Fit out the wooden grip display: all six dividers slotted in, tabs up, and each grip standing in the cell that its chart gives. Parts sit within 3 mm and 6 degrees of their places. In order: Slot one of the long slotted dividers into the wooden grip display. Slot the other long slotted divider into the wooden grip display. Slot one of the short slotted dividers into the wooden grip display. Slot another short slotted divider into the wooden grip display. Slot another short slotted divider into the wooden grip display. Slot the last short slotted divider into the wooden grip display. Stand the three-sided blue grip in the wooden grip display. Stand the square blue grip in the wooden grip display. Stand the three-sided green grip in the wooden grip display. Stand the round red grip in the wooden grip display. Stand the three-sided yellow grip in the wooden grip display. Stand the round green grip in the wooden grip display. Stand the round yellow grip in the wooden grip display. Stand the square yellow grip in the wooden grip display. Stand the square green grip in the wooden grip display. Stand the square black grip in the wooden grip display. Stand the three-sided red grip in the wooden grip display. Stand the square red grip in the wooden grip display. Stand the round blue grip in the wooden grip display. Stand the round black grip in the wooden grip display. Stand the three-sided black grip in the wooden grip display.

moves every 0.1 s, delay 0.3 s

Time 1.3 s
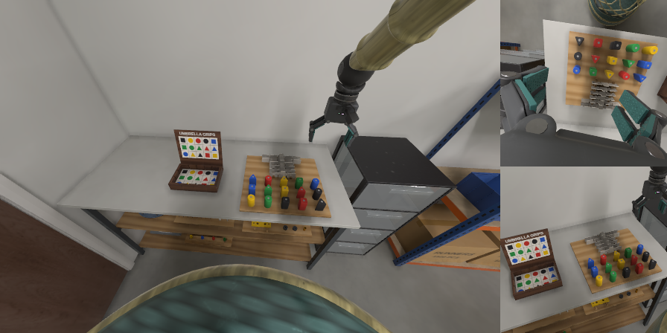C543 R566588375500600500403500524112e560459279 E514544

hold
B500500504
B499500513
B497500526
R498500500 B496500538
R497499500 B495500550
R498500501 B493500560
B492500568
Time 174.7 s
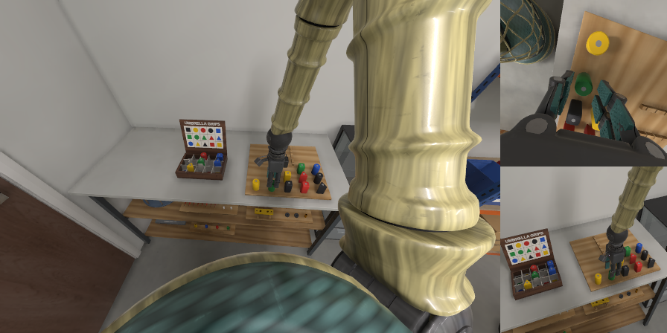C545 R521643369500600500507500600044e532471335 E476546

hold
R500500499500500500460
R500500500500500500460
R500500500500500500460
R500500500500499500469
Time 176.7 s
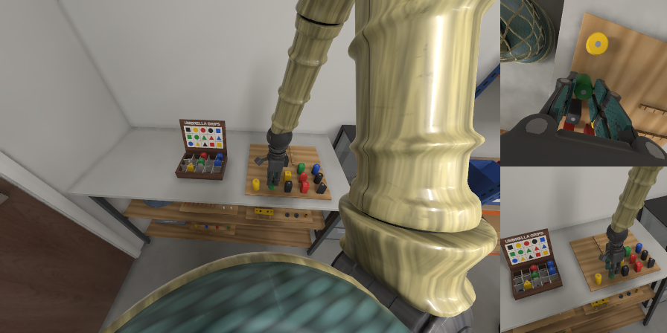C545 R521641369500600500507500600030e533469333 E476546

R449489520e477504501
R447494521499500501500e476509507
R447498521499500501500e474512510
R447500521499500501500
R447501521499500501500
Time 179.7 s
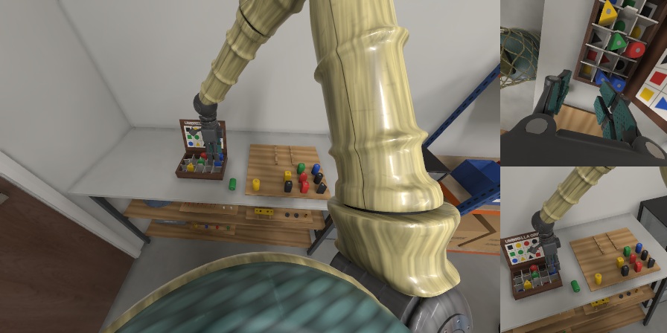C545 R456626393501600494503506600054e524483348 E476546

R508499491502482495500e499497496
R509501491502482495500e498496495
R508502491502482496500
R507502491502482496500
R507503491503482496500
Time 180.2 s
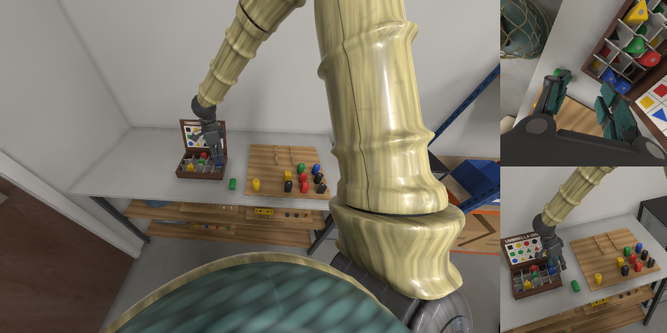C545 R460626389509600498475505597054e524481346 E476546

R507504492503482496500
R507504492503482496500e495495493
R507505492503483496500e495495493
R507506492504483497500e492495492
R506506493504482497500
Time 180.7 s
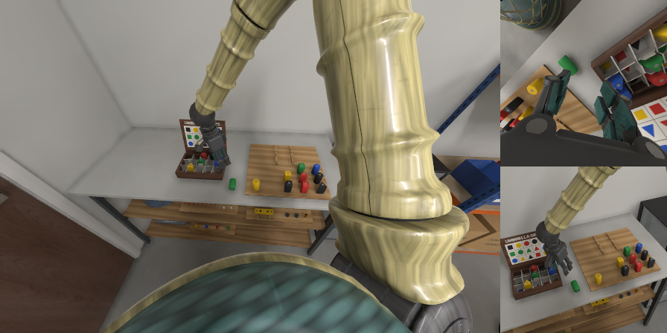C545 R464627385516598506444504583054e521478342 E476546

R506506493504482497500
R507507493504482498500
R506507493504482498500
R505508494504482498500e483495486
R505508494505483499500e479495484
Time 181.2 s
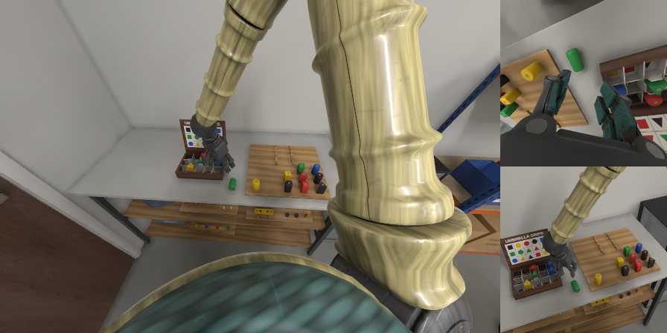C545 R468631381518597519420503560054e517475337 E476546

R505508494505482499500e475495480
R505508494505482499500e474496480
R504508495505483499500e471498479
R504508495504484500500e480500487
R504508495503486500500e501502504
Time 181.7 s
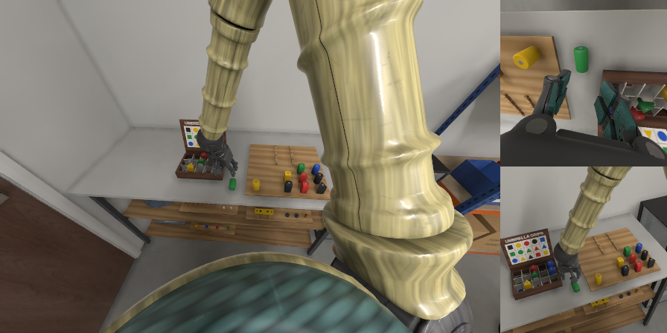C545 R471635378511594532405501531054e506472328 E476546

R505508495503490500500
R505509496502494500500
R503507497501497500500
R501504497
hold
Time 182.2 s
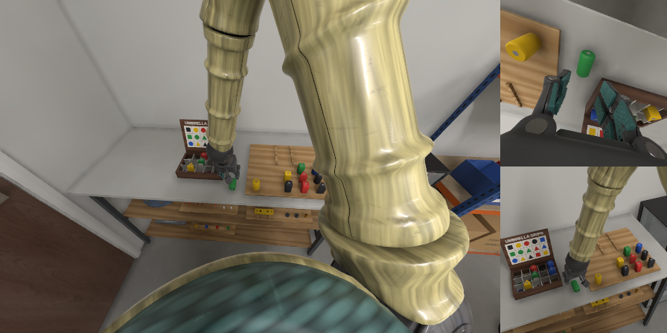C545 R473640375502592540400500505054e502473326 E476546

hold
hold
hold
R500501500500500500492
R500503500
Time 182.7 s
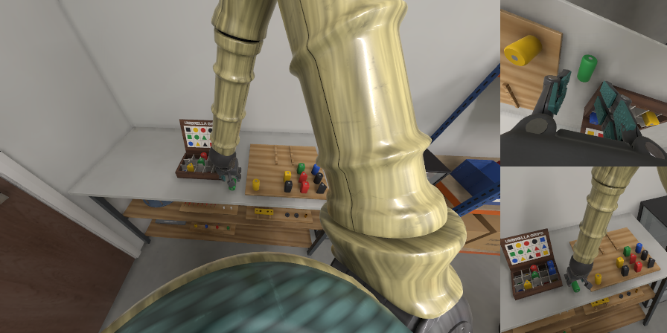C545 R474642374501591541400500502054e505474331 E476546

R500508499e502506509
R500512499e502510514
R500515499e503513519
R500517499e504515521
R501519499e503517521
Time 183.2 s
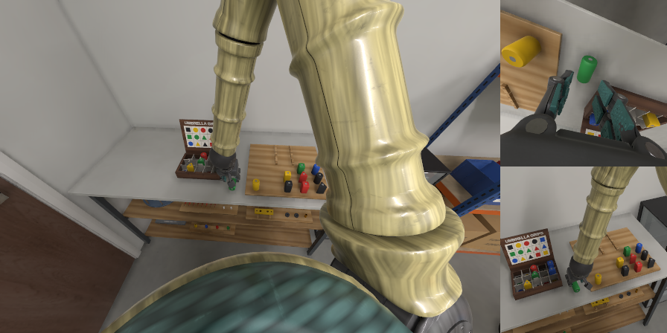C545 R474643374501591541400500502046e505476333 E476546

R500518499e502517519
R500515500e502514516
R500512500e501512513
R500509500e501509510
R500507499e500506507
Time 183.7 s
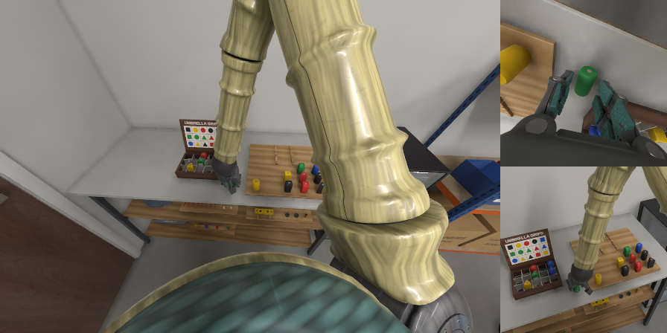C545 R474652373501591541400500502046e506484343 E476546

R500504500e500504504
R500502500e500502502
Re500501501
hold
hold
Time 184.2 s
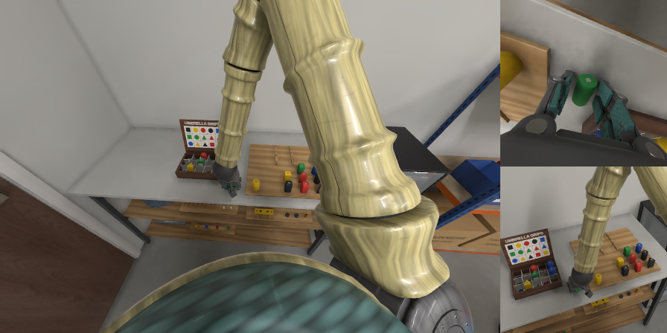C545 R475657373501591541400500502046e507489348 E476546

R500500500500500500460
R500500500500500500460
R500500500500500500460
R500499499500500500468
hold
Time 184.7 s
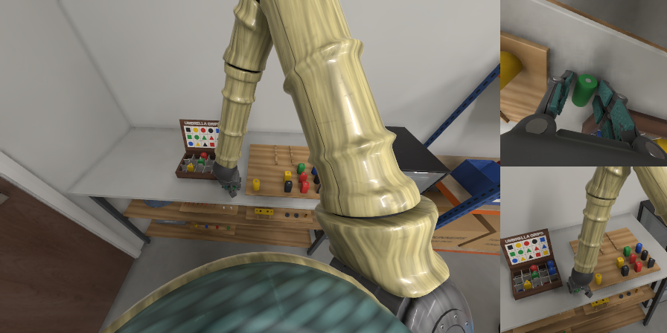C545 R475657373501591541400500502041e507489348 E476546

hold
R500500500
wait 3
R500497500
R500494500
R500487500
R499479499e498480479
R499469499e496471466
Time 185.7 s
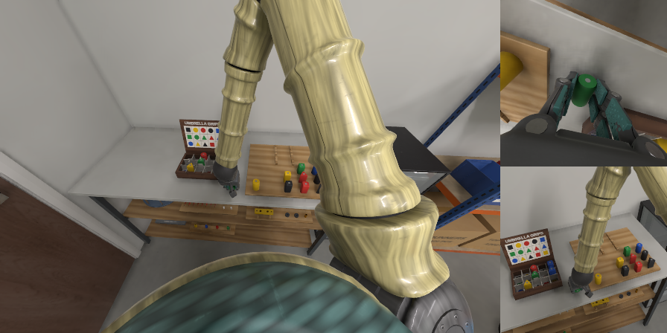C545 R475657373501591541400500502032e507489348 E476546

R500463499e492467456
R501471499497502500500
R501482500495504500500
R500489501494505500500e484489475
R500489501493506500500
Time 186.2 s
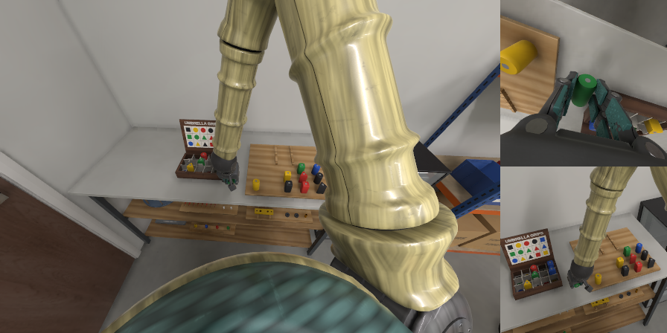C545 R475644373501591541400500502032e506477334 E476546

R502490501492506501500e535496514
R503491501491507502500e557501530
R504493501490508502500e560505532
R505491503488509502500e560508530
R507490503486510503500e565513531
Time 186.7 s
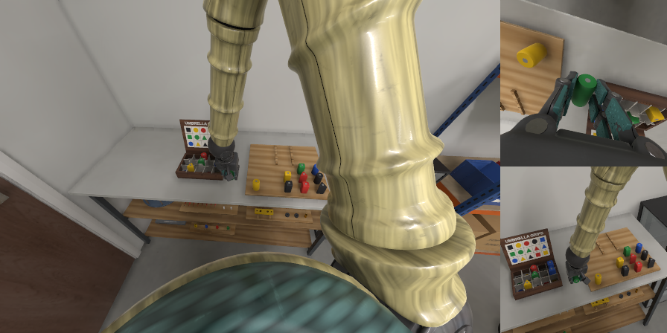C545 R475637374503595530401500511032e506471326 E476546

R509491505485512504500
R512494507485512505500
R512495508485512506500
R511497508485512506500
R511499507486512506500
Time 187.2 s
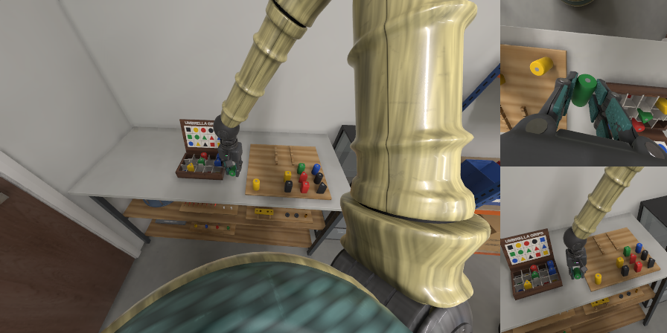C545 R478632375502600507404500529032e539476342 E476546

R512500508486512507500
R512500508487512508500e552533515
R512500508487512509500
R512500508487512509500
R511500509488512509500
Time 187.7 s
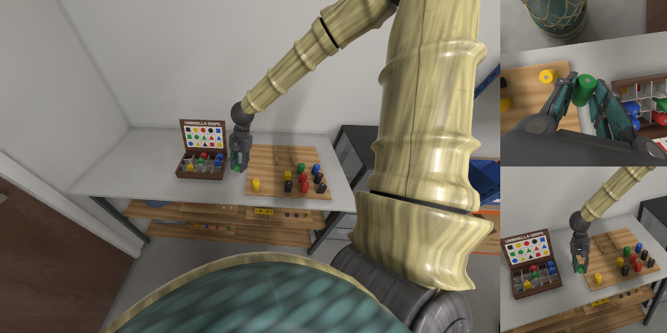C545 R484630379489598481413500550032e570491354 E476546

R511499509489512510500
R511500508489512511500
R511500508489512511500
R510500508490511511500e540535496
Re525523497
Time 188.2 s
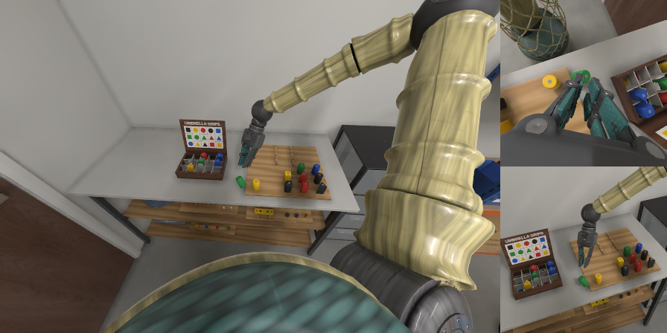C545 R490630384467588465426499568001e595508358 E476546

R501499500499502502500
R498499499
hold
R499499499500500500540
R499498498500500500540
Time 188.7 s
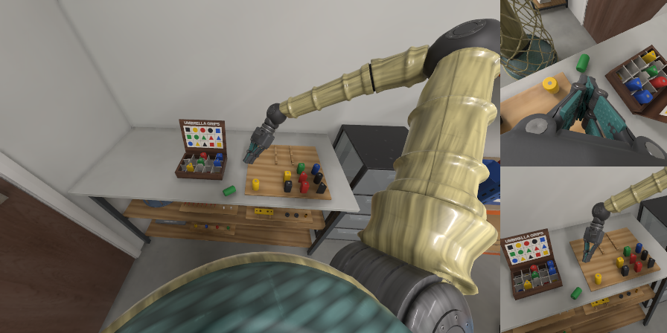C545 R494630387450577460437499578000e609521356 E476546

R495497496501500499540
R491495493502500497533
R488494491504501495500
R488494491507502491500
R487495490509502488500
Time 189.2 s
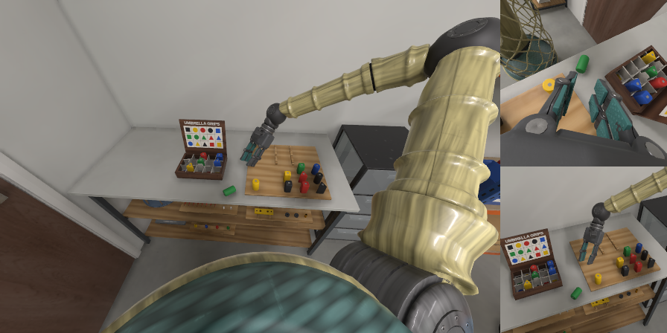C545 R493629386450577461437499578040e609520356 E476546

R485496489510502486500e451451491
R484498488511502486500e441449488
R485500488511502485500e434450485
R486502488511502485500e431457485
R485504488511502485500e430464484
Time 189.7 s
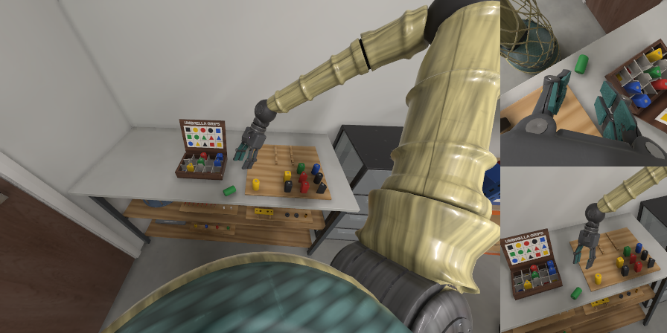C545 R487627382463589472440500580054e592501354 E476546

R485506488511503485500e427469483
R486507489511503484500e425475481
R487508489510502484500e423481479
R487510489510502485500e423487478
R487511490510502485500e425493478
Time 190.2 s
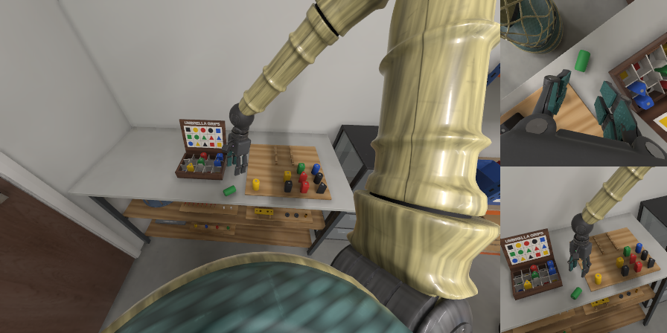C545 R479629375489599493443499582054e555480346 E476546

R488512491510502485500e425499477
R489512492509502485500e425503473
R491511492508502486500e430507472
R492510492507502489500e442509476
R493511493505502492500e458510484
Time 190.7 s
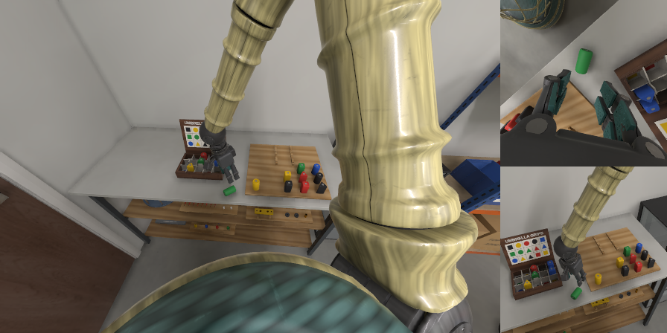C545 R473635370517598511446500584054e515474334 E476546

R494510495e473509492
R496506497501500499500e487505497
R498502498e495502499
R499501498500500500500
hold
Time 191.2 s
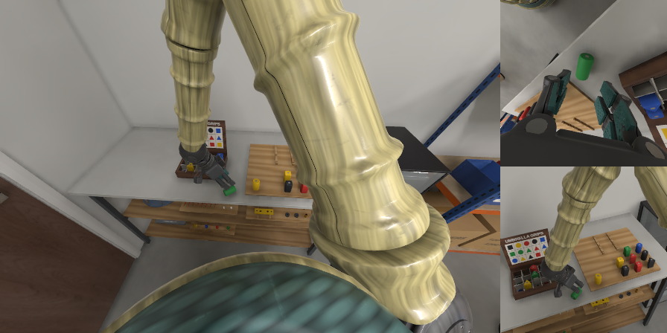C545 R469641366535591520449500586054e488478324 E476546

hold
hold
R501501500500500500492
R501503500500499500500
R501507499500498500500
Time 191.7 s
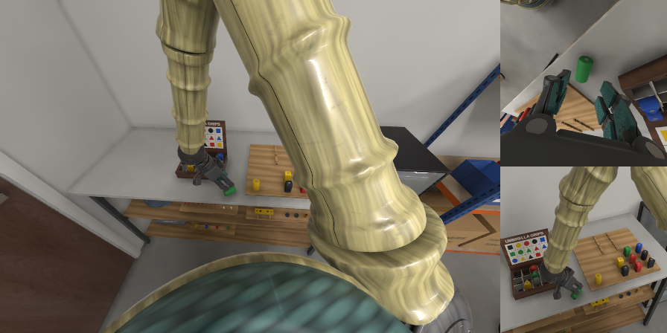C545 R468642366535591521449500586054e486479324 E476546

R502511498500497500500
R503515498500496500500
R502518498500496500500
R502519499e486513503
R501518499e487513504
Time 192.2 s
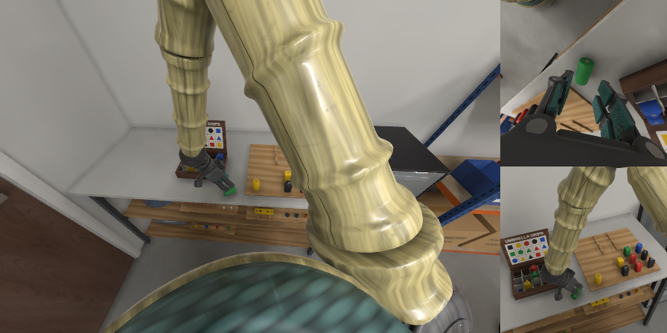C545 R469645365535591522447500585046e484480324 E476546

R501515500e488511503
R500512500e489509502
R499509499e492507501
R500506499e495505500
R500503500
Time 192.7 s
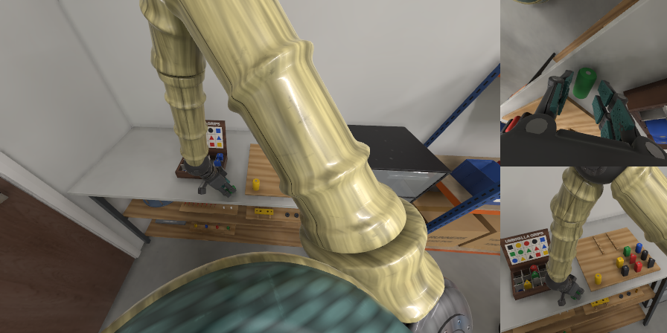C545 R470654365534591523444500583046e476487325 E476546

R500502500
hold
hold
hold
R500500500500499500460
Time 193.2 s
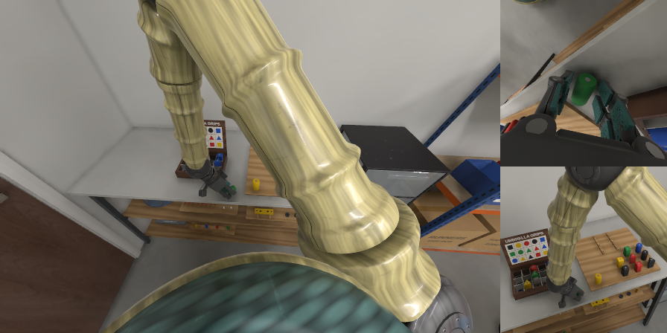C545 R470657365534591523444500583046e473489325 E476546

R500500500500499500460
R500500500500500500460
R500500500500500500468
hold
hold
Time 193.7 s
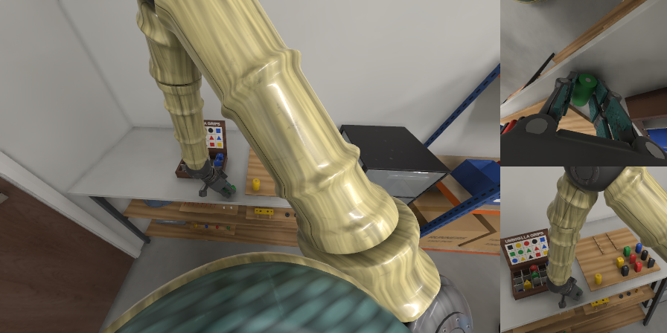C545 R470657365534591523444500583032e473489325 E476546

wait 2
R501497500
R501494501
R503488502
R505482504
R509475507499501501500e530481504
R513472510498501502500e542478510
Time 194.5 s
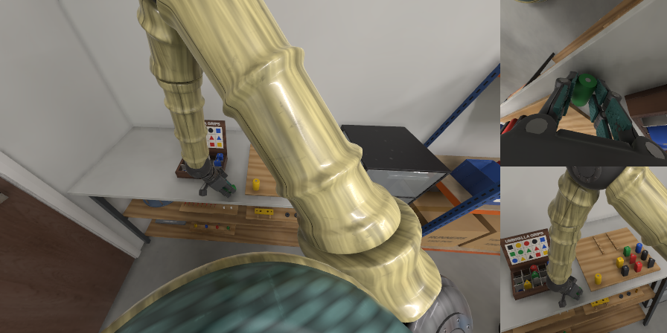C545 R470655365534591523443500582032e474488325 E476546

R513478511495502507500e557481521
R511488510492503512500e567488531
R510494509491503515500e570494533
R511496509491503515500e569499530
R511496509490503516500e568503527
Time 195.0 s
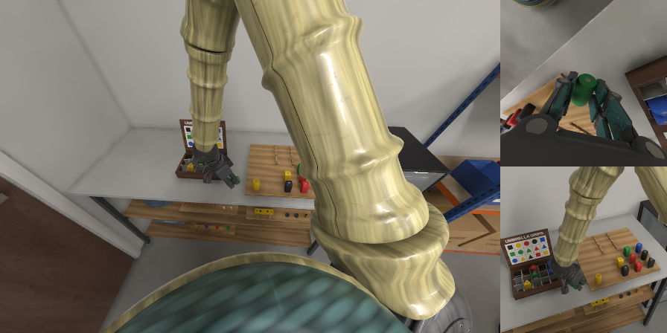C545 R475644370527595518445500584032e492479329 E476546

R511497509490503516500e567507525
R511499510491503516500e568512524
R512501510491504516500e570517523
R511500510491504517500e572522521
R511500510492503517500e571525518
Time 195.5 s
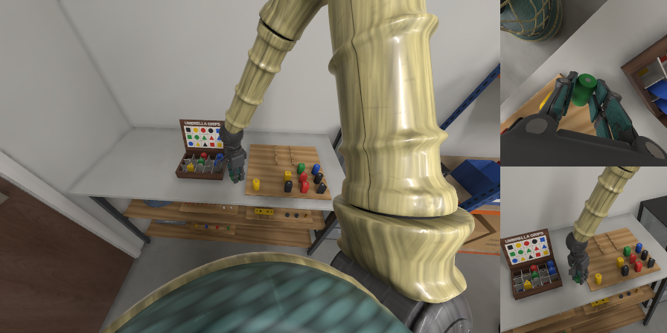C545 R481642375499600499450500587032e529479344 E476546

R511500509492503516500e570529515
R511499509492503516500e569533512
R511499510492503517500e566536508
R511500510492503517500e562538506
R511500509492503517500e561542503
